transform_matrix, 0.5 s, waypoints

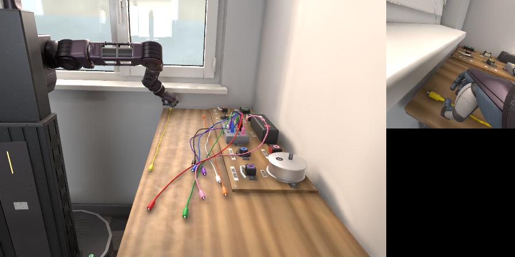R 365 -555 36, 44 -3 -90, -8 -100 0, 11, tips 14 23 91, 14 56 92, 5 37 63, -9 33 56, -18 33 49. Base. Camera -982 -533 420, 93 -11 -36, -10 -99 3
matrix: 0.897 -0.076 0.436 0.365 -0.070 -0.997 -0.031 -0.555 0.437 -0.003 -0.899 0.036; gripper: 0.011; thumb: 0.014 0.023 0.091; index: 0.014 0.056 0.092; middle: 0.005 0.037 0.063; ring: -0.009 0.033 0.056; little: -0.018 0.033 0.049
base: 0.000 0.000 0.000

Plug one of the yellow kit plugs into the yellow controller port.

matrix: 0.894 0.112 0.434 0.398 0.100 -0.994 0.050 -0.558 0.437 -0.001 -0.899 -0.001; gripper: 0.012; middle: 0.005 0.037 0.062; little: -0.018 0.034 0.049
